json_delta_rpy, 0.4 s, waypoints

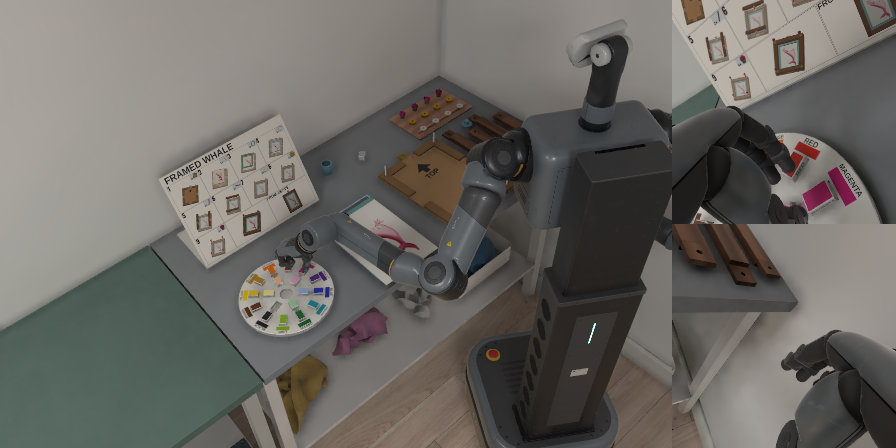R 292 -171 819, 1 1 -100, 92 -39 1, 96, tips 17 -13 122, 29 106 123, 6 107 125, -18 107 121. L 166 720 856, -1 -1 -100, -59 -81 1, 31, tips 17 -23 124, 26 -71 124, 6 -70 124, -13 -40 66. Base. Camera -1047 619 2252, 69 -1 -72, -12 -99 -10

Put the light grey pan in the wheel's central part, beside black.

{"right": {"position": {"x": 0.3, "y": 0.0, "z": -0.2}, "thumb": {"thumb_x": 0.0, "thumb_y": 0.1, "thumb_z": 0.0}, "ring": {"ring_x": 0.0, "ring_y": -0.1, "ring_z": 0.0}}, "left": {"position": {"x": 146.7, "y": -76.1, "z": 6.9}, "rotation": {"roll": 0.0, "pitch": -0.4, "yaw": 5.7}, "thumb": {"thumb_x": -0.1, "thumb_y": -0.5, "thumb_z": 0.0}, "index": {"index_x": 0.3, "index_y": -0.4, "index_z": -0.2}, "middle": {"middle_x": 0.0, "middle_y": 0.4, "middle_z": 0.0}, "ring": {"ring_x": 0.0, "ring_y": 0.0, "ring_z": 0.7}}}
